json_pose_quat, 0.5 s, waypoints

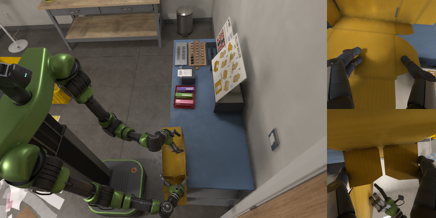R 557 -62 845, -14 90 -40, -99 -14 4, 126, tips 0 -83 141, 12 82 142, -12 84 141. L 589 93 979, 58 5 -81, -8 100 0, 89, tips 0 53 145, 12 -53 147, -12 -52 147. Base. Camera 620 -424 2155, -10 54 -83, 100 4 -9
{"right": {"position": [0.557, -0.062, 0.845], "rotation": [0.347, -0.625, 0.558, 0.423], "gripper": 0.126, "thumb": [0.000, -0.083, 0.141], "index": [0.012, 0.082, 0.142], "middle": [-0.012, 0.084, 0.141]}, "left": {"position": [0.589, 0.093, 0.979], "rotation": [0.305, -0.036, 0.951, 0.012], "gripper": 0.089, "thumb": [0.000, 0.053, 0.145], "index": [0.012, -0.053, 0.147], "middle": [-0.012, -0.052, 0.147]}, "base": [0.000, 0.000, 0.000]}

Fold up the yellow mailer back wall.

{"right": {"position": [0.557, -0.063, 0.845], "rotation": [0.345, -0.623, 0.558, 0.425], "thumb": [0.000, -0.077, 0.144], "index": [0.012, 0.078, 0.143], "middle": [-0.012, 0.078, 0.145]}, "left": {"position": [0.630, 0.096, 0.976], "rotation": [0.310, -0.035, 0.950, 0.010], "gripper": 0.083, "thumb": [0.000, 0.050, 0.146], "index": [0.012, -0.050, 0.147], "middle": [-0.012, -0.049, 0.146]}}
